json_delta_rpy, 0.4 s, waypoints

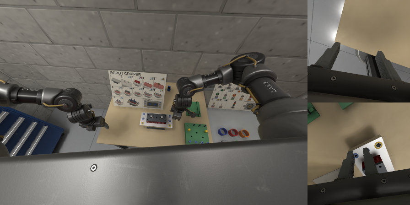R 390 -171 126, 0 0 -100, -92 40 0, 20. L 336 316 151, 0 0 -100, 0 -100 0, 76. Base. Camera 117 -4 793, 51 -3 -86, -6 -100 0

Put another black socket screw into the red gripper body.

{"right": {"position": {"x": -15.3, "y": -53.5, "z": -15.1}, "rotation": {"roll": 0.0, "pitch": 0.0, "yaw": 38.6}}, "left": {"position": {"x": 0.0, "y": 0.3, "z": -0.1}}, "base": {"forward": -0.1, "left": 0.0, "turn_left": 0.0}}
